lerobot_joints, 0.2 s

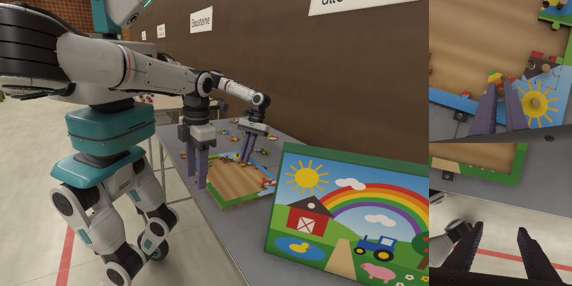R joints 103 28 -106 108 -82 77 25, 412 -90 128, 0 0 -100, 79 -62 0, 58. L joints 68 56 -79 87 98 -78 99, 465 268 32, -10 -33 -94, -95 30 0, 12. Torso joints 323. Base. Camera 639 -542 458, -33 85 -40, 92 38 4
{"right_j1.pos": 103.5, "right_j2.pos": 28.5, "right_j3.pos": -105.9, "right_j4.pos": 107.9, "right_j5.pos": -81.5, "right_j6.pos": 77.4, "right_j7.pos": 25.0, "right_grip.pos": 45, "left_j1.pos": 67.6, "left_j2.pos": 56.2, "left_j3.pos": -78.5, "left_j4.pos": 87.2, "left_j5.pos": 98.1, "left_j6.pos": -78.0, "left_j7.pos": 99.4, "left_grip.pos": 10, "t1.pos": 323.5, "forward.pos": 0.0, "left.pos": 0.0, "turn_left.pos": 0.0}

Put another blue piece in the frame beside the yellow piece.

{"right_j1.pos": 103.5, "right_j2.pos": 28.5, "right_j3.pos": -105.9, "right_j4.pos": 107.9, "right_j5.pos": -81.5, "right_j6.pos": 77.4, "right_j7.pos": 25.0, "right_grip.pos": 45, "left_j1.pos": 67.6, "left_j2.pos": 56.2, "left_j3.pos": -78.5, "left_j4.pos": 87.2, "left_j5.pos": 98.1, "left_j6.pos": -78.0, "left_j7.pos": 99.4, "left_grip.pos": 24, "t1.pos": 323.4, "forward.pos": 0.1, "left.pos": 0.0, "turn_left.pos": 0.0}
